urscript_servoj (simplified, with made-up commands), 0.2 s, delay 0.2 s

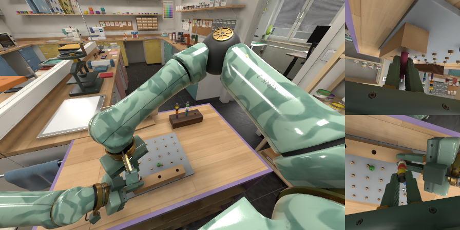R joints 117 8 -112 113 124 -76 100, 346 10 163, 0 1 -100, -34 94 0, 13. L joints 99 31 -140 124 -35 -21 119, 345 8 63, 14 -81 -57, 99 17 0, 10. Torso joints 356. Base. Head -25 41. Camera 137 -36 551, 69 -32 -65, -43 -90 0
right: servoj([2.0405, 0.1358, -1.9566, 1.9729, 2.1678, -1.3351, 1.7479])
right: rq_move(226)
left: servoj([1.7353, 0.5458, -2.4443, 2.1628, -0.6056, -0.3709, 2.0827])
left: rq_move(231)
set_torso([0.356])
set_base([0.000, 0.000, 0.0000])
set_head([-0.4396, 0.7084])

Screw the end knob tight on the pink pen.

right: servoj([2.1844, 0.0687, -2.0888, 1.9779, 2.2250, -1.1253, 2.5108])
right: rq_move(255)
left: servoj([1.7273, 0.5444, -2.4408, 2.1546, -0.6081, -0.3661, 2.0855])
left: rq_move(254)
set_torso([0.357])
set_base([0.000, 0.000, -0.0001])
